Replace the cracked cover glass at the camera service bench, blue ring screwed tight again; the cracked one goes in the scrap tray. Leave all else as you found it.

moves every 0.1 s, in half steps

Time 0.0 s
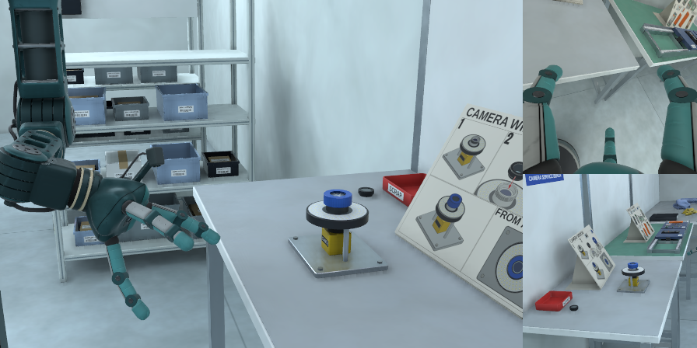C517 R470584436576556467456508411148t500416653i573542653m427542653e406550504

hold
R507500509502502502500t500506500i495497500m505497500
R518498522505506507500t500512500i490494500m510494500
R534498542511512511500t500511500i490494500m510494500
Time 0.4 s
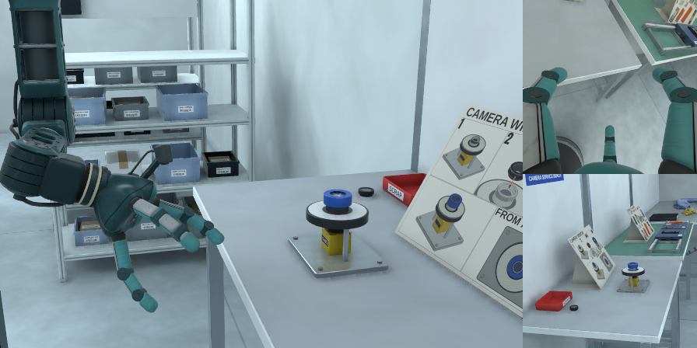C517 R473584439573559466453509412133t500425653i565537653m435537653e405550506

R550496560514516516500t500508500i491495500m509495500
R563494573518520520500t500506500i491495500m509495500
R570490582520524522500t500505500i491495500m509495500
R571486586522526524500t500506500i491495500m509495500
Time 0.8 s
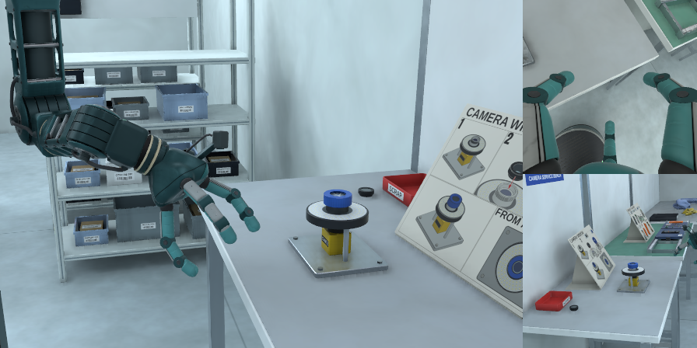C517 R486583455557574465438511423111t500433653i554531653m446531653e401550512

R572484584522524522500t500507500i491495500m509495500
R574484582522524520500t500508500i491495500m509495500
R576484584522524522500t500508500i496498500m504498500
R575484586524524523500t500508500i497498500m503498500
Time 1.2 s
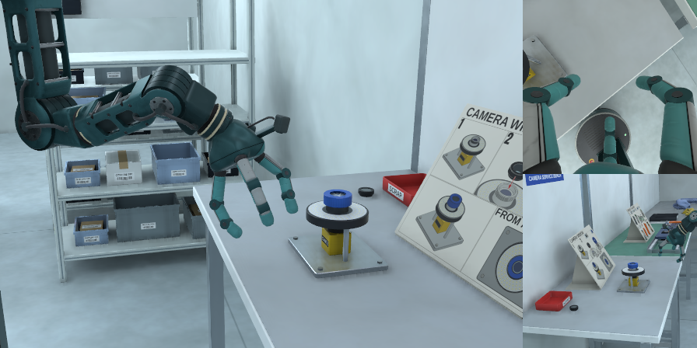C517 R501580473537588469423510437091t500443653i546526653m454526653e406550506

R575484586524526525500t500497500
R577484587524526525500t500503499i489493498m511493498
R577484589524526525500t500501500i499500500m501500500
R575486588524526525500t500504500i502501500m498501500
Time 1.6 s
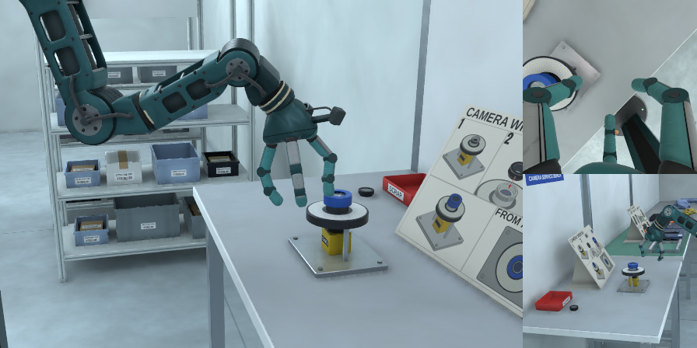C517 R517578492514597479411503455082t500446653i541524652m459524652e428547503

R575486588524526523500t500504500
R570490582524524523500
R563494573520522520500t500502500
R548496557516518516500
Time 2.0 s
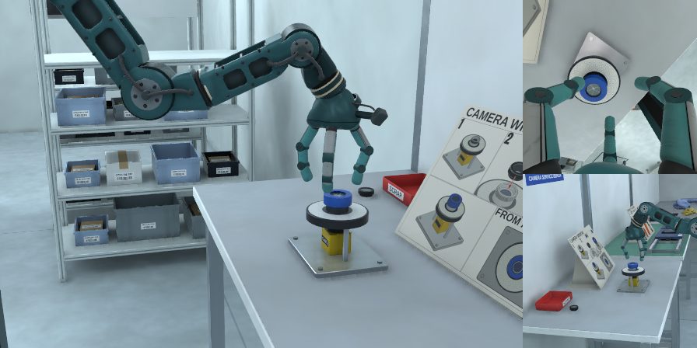C517 R530576509495600493405493471084t500449653i544525652m456525652e451537507

R534496540511512509500
R520498522508506505500
R507498509
hold
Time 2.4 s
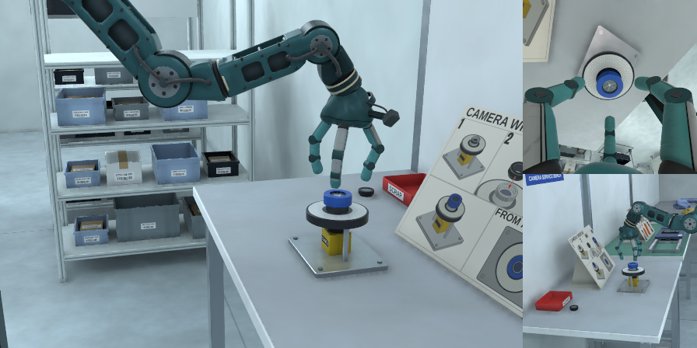C517 R534576513491600498404491474084t500449653i544525652m456525652e458532508

hold
hold
hold
R500514498t500503500i497498500m503498500
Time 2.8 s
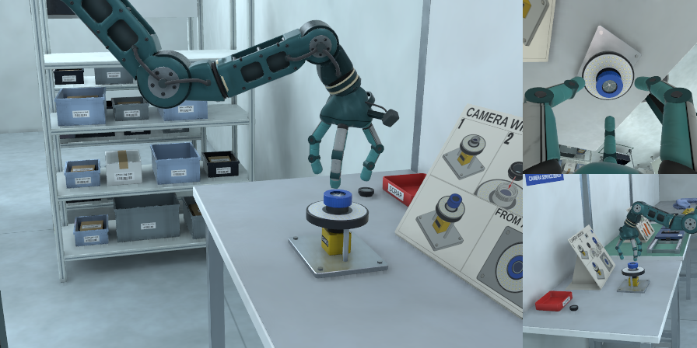C517 R534576513492600498404491474084t500449653i544525652m456525652e457532508

R498528498500502500500t500505500i496497500m504497500
R496536498t500505500
R498536500t500505500i496498500m504498500
R500532500i496498500m504498500
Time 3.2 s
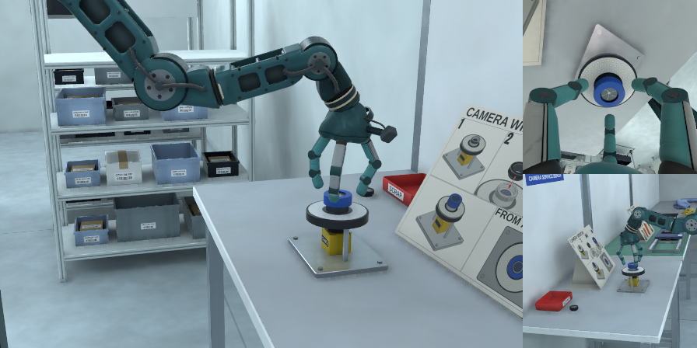C517 R533583513491600498404491475073t500456653i539523652m461523652e456533508

R500526500t500510498i487492497m513492497
R500514500t500502500i498499500m502499500
Rt500499500
hold
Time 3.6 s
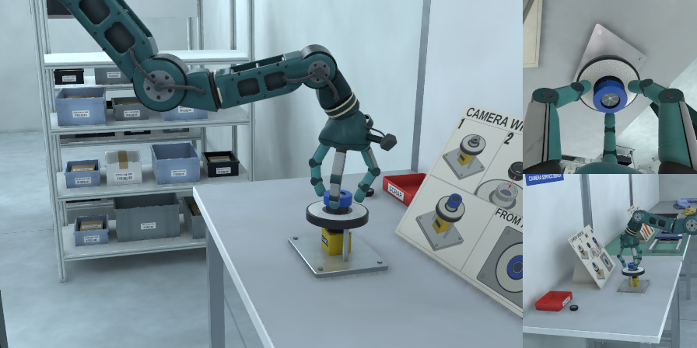C517 R534586513491600498404491475065t500459652i535520652m465520652e456533508

hold
Rt500503500i497499500m502499500
Rt500509500i492496500m508496500
Rt500512500i490494500m510494500
Rt500503499i496498499m504498499
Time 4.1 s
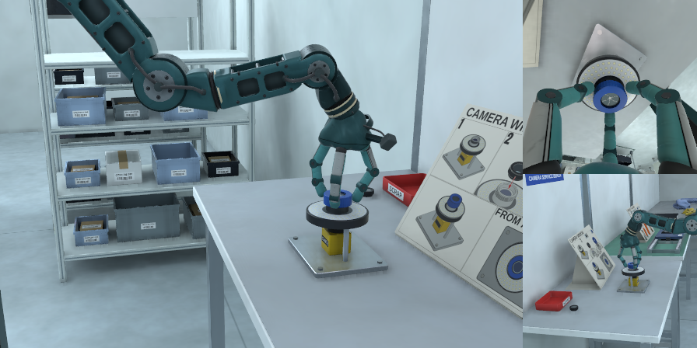C517 R534586513492600498404491475052t500466652i530517652m470517652e456533508

Rt500510497i486492495m514492495
Rt500519493i476486489m524486489
R500500500500498500500t500525490i470483484m530483484
R500498500500494500500
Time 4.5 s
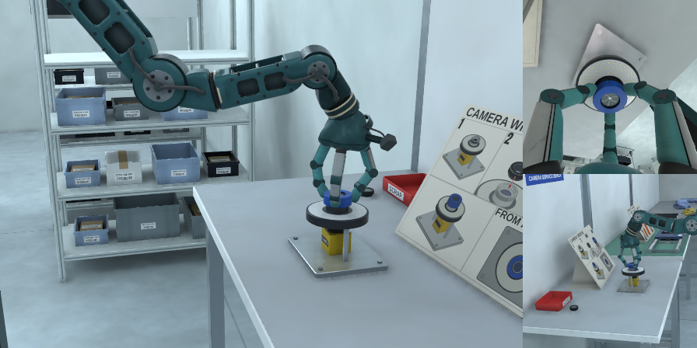C517 R533586513492600498404491474045t500469651i527515651m473515651e456533508

R500498500500488500500t500523490
R500498500500480500500m528484485
R500498500500474500500
R500498500500464500500
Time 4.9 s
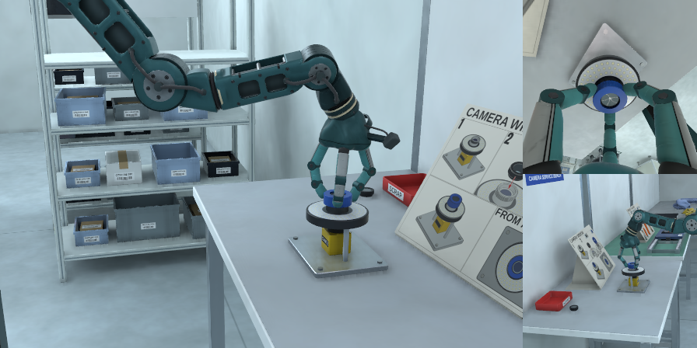C517 R533586513492600496409491459045t500469651i527515651m473515651e456533507

R500498500500454500500
R500498500500436500500
R498498500500418500500
R498498500500408500500
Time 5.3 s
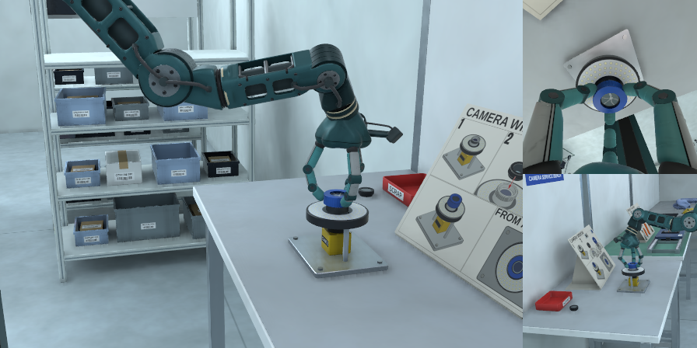C517 R533586513495600493441491420045t500469651i527515651m473515651e459531505

R498498500500406500500
R498498500500406500500
R498498500500406500500
R500498500500406502500
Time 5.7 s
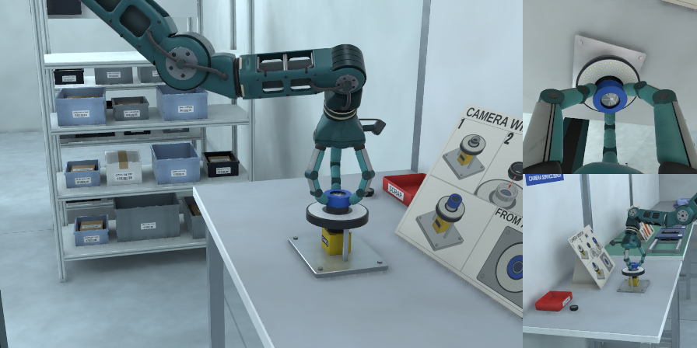C517 R533586513501600491507491401045t500469651i527515651m473515651e467524504

R500498500500410502500
R500498500500426500500
R500498500500446500500
R500498500500472500500
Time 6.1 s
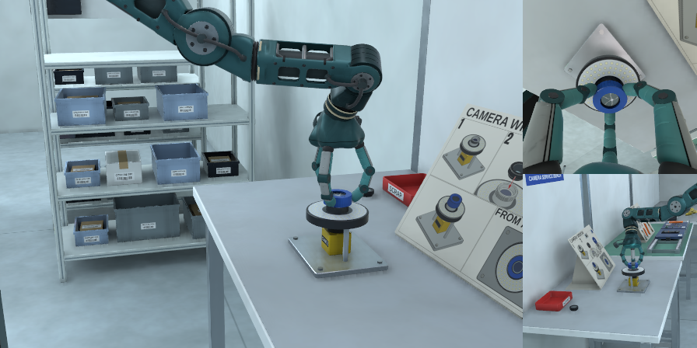C517 R533586513504600493550492414045t500469651i527515651m473515651e475514504

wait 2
R500498500500500500500
hold
Rt500512496i485491494m515491494
R500496500t500501500i499500500m501500500
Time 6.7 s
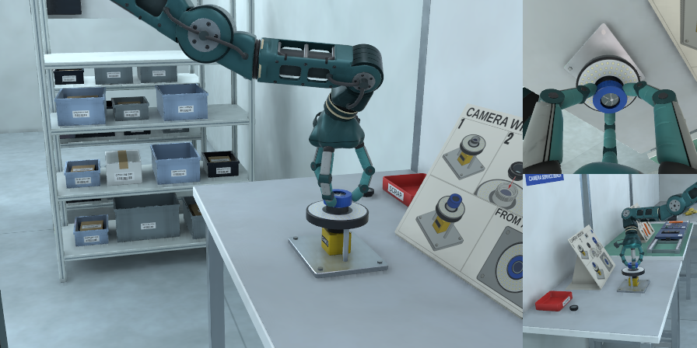C517 R533586513504600493554492416045t500469651i527515651m473515651e476513504

Rt500499500i501500500m499500500
R500496500t500499500i501501500m499501500
R500492500503508494500t500499500i501501500m499501500
R498486498509522487500t500498500i502501500m499501500
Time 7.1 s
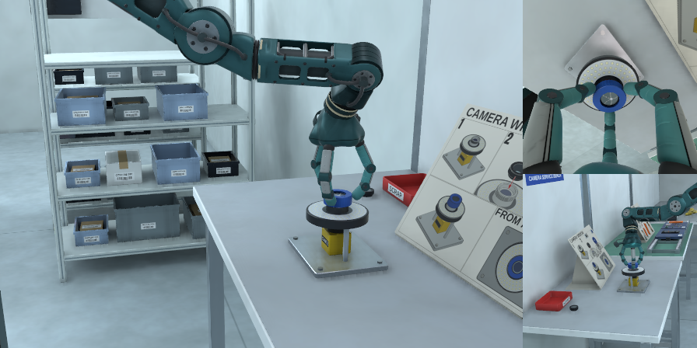C517 R534585513506600494552491415051t500466652i529517652m470517652e474515504

R494482497514532481500t500494500i505503500m496503500
R494476497519544476500m495503500
R496470500525556470500t500497500m496502500
R498472502530566465500i502501500
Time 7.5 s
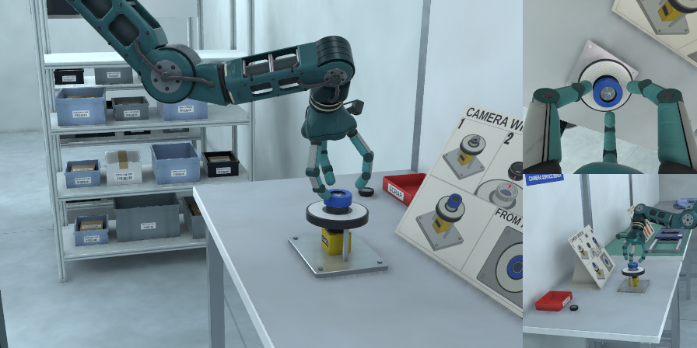C517 R533580513523597503522498402061t500461652i533519652m466520652e459531501

R500480502532570461500
R504488496532570463500
R507496487530566465500
R510506483521550472500
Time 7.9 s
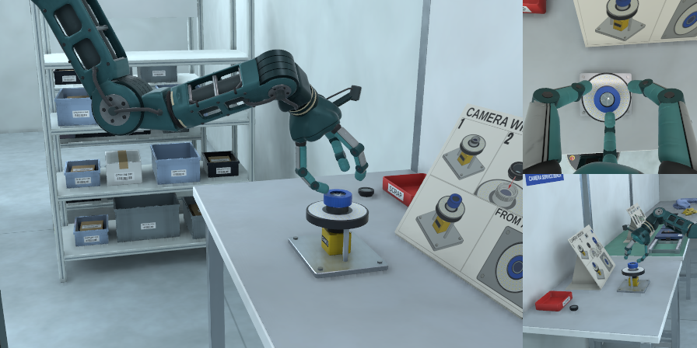C517 R535576512550587505474521406062t500461652i534520652m465520652e438543502

R510518483512530481500
R520518482505514490500
R532514479
R545510491m496502502
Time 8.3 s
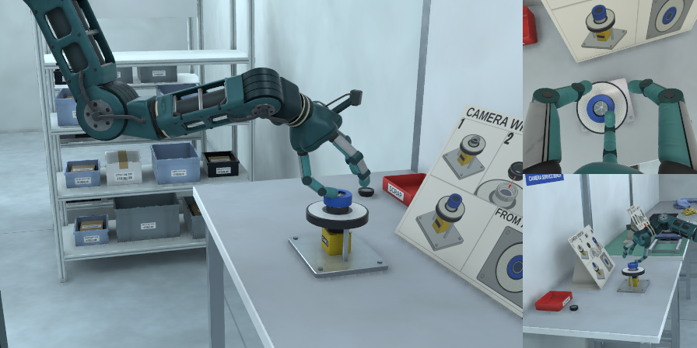C517 R539577508557582503463529412060t500461652i534520652m469518651e435544502

R547510509500500500500m495503502
R537510528m494504503
R520508540m493504503
R499508546m492505503
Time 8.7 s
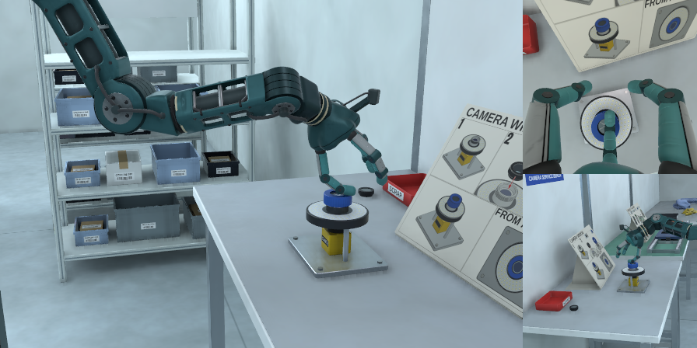C517 R546577512557582503463529412059t500461652i534520652m470518651e441542503

R481510544m491505503
R465510530m490506503
R454510513m489506503
R455510491m487507502
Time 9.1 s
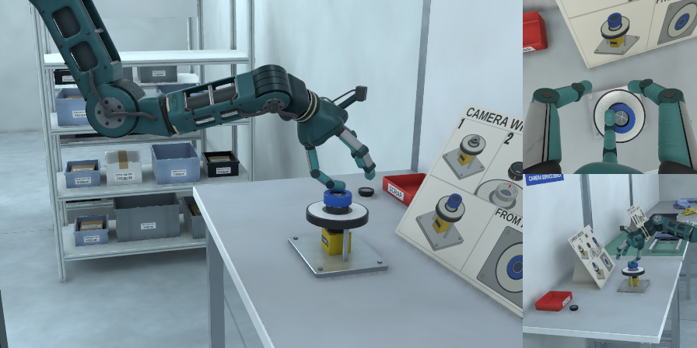C517 R540577519558582503463529412058t500461652i534520652m471517652e435544505

R461510472m486508502
R478510458m485509502
R499512452
R519512456m485509502
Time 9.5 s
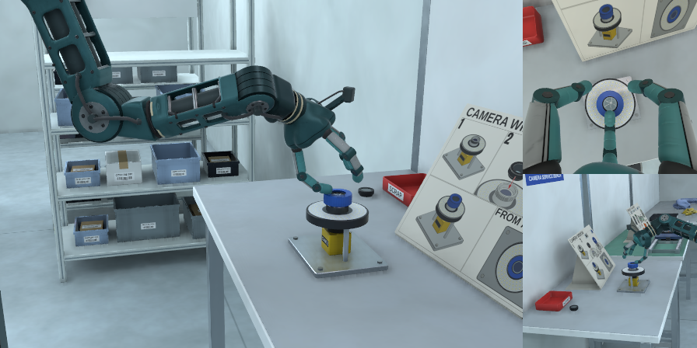C517 R536577512558581503463530412061t500461652i534520652m468518652e432546503

R536514468
R543514488m485508502
R545514509
R535516526
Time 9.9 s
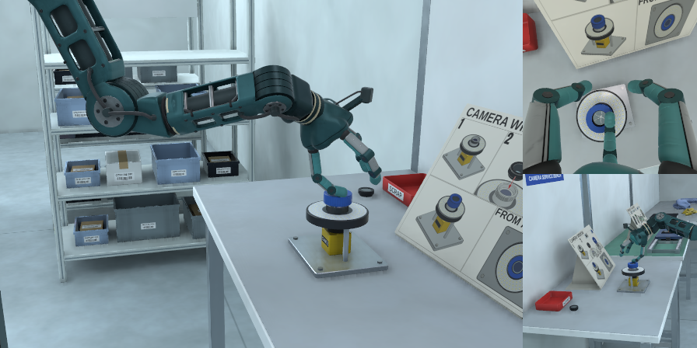C517 R543576509557582503463529412063t500461652i534520652m465520652e440542502

R522518541
R503518547
R481518546
R464518532
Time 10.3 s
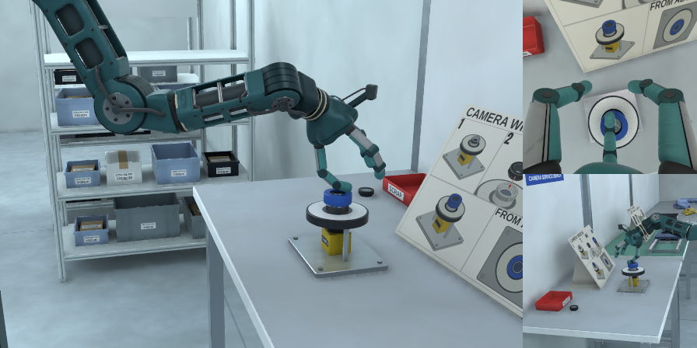C517 R545576516557582502463529412062t500461652i534520652m466520652e440543504

R454516515
R454516493
R461514474
R476514459m485509502
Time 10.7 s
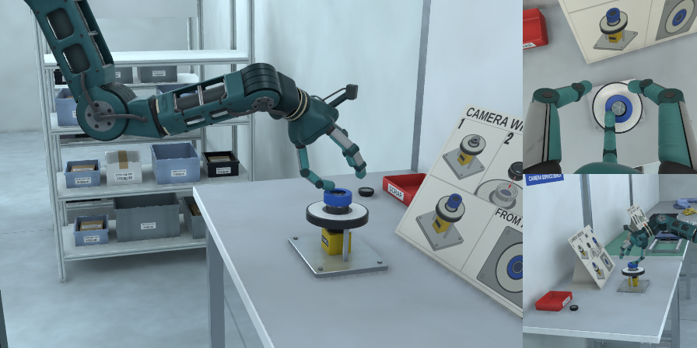C517 R536576516558582503463529412061t500461652i534520652m467519652e432546505

R497514451
R519516458m485509502
R535516470m485509502
R545516489
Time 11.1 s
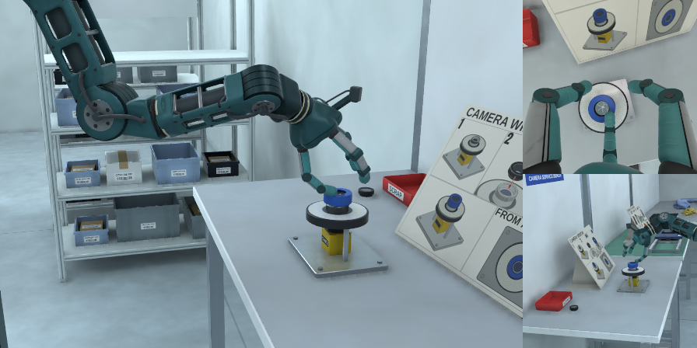C517 R539576508558582503463530412062t500461652i534520652m466520652e435544502

R548516507
R537518526
R522518541
R501518546
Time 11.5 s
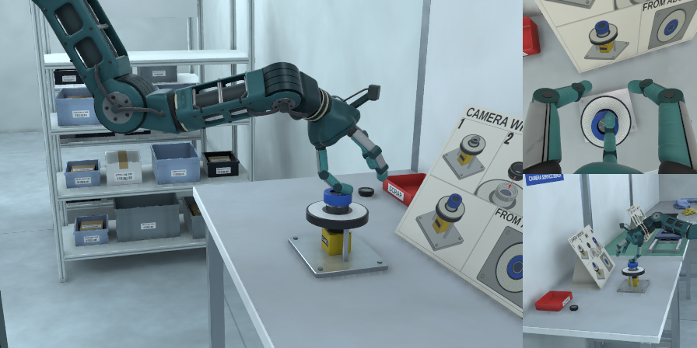C517 R546575512557582503463529412064t500461652i534520652m464521652e442542503

R481518546
R464518534m488507502
R452516517
R452516493
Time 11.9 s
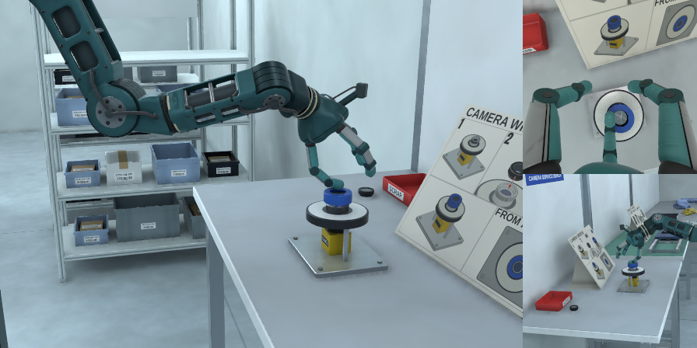C517 R540576518558582503463529412062t500461652i534520652m466519652e436544505

R461516474
R475502465
R493480471
R504478484501510510500m487508502
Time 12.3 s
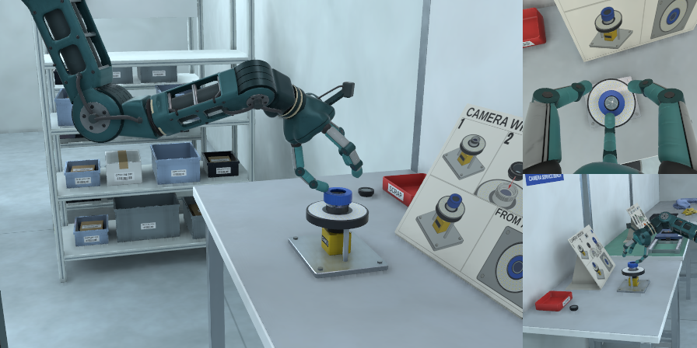C517 R535574513557582503463529412068t500461652i534520652m459524654e432546504

R503496494506528523500m495503500
R500510502509542533500m508495499
R497514506508546535500m512493498
R500512504508544535500
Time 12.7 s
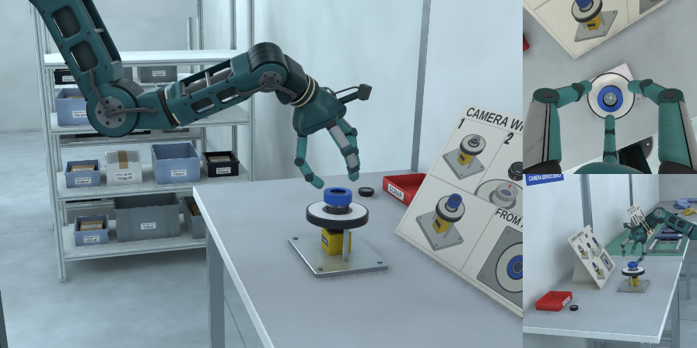C517 R535575512539592495436523427066t500461652i534520652m460523654e438544505

R500514502508544535500m505497499
R500514502510546535500
R500514502510546535500
R500512502508544535500
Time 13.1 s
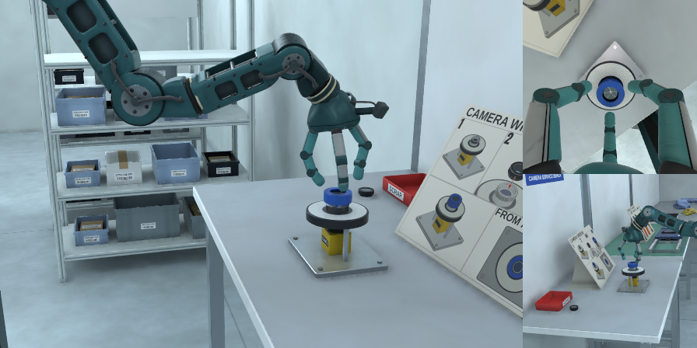C517 R534578512511599493412507454063t500461652i534520652m465520653e448538507

R500512502508544535500
R500516502507534527500
R500522500
R498524500
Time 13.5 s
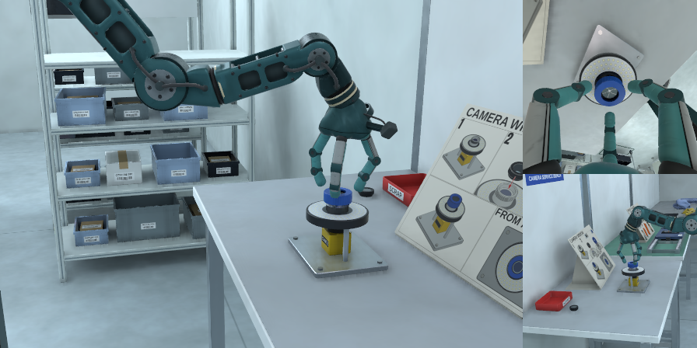C517 R534582513492600498404491475063t500461652i534520652m465520653e456533508

R498520500
R500512500
R500506500500500500500
hold
